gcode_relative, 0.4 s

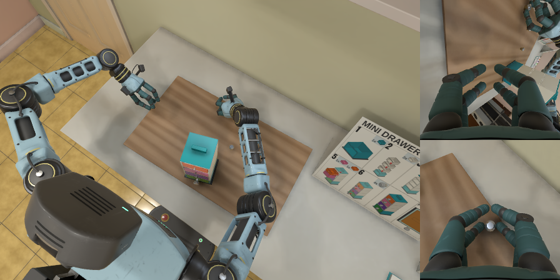R 651 48 881, 42 59 -69, 82 -58 0, 2, tips 18 -8 131, 19 10 131, -19 18 131, -19 -18 131. L 476 275 941, -2 -72 -69, 18 -68 71, 12, tips 19 14 131, 19 -14 131, -19 -15 131, -19 14 131. Base. Camera 151 -183 1855, 31 19 -93, 51 -86 0

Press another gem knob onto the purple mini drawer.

T1 G91 G1 X-0.1 Y-1.0 Z17.9 A-0.5 B-0.2 C0.5 S0.0
T1 M100 (thumb) 0.0 4.2 -1.7
T1 M100 (index) 0.0 -6.6 -2.6
T1 M100 (middle) 0.0 -9.4 -1.7
T1 M100 (ring) 0.0 9.4 -1.7
T2 G91 G1 X0.0 Y0.0 Z0.0 A0.0 B0.0 C0.0 S13.0
